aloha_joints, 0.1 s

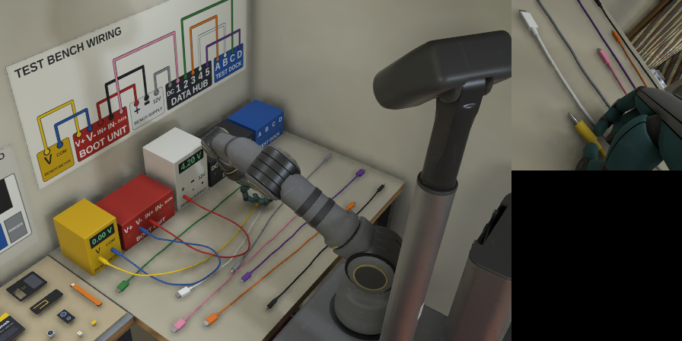R joints -17 54 -44 77 10 85 136, 460 -147 2, 7 -3 -100, -93 -37 -5, 3, tips 15 28 90, 15 51 91, 5 36 62. Torso joints 502. Base. Camera -225 784 995, 47 -64 -61, -80 -61 2
[-0.299, 0.943, -0.764, 1.346, 0.172, 1.477, 2.370, 0.04, 0.015, 0.028, 0.090, 0.015, 0.051, 0.091, 0.005, 0.036, 0.062, 0.502, 0.000, 0.000, 0.000]

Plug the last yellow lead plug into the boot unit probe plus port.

[-0.312, 0.945, -0.759, 1.354, 0.177, 1.472, 2.384, 0.04, 0.015, 0.028, 0.090, 0.015, 0.051, 0.091, 0.005, 0.036, 0.062, 0.502, 0.000, 0.000, 0.000]
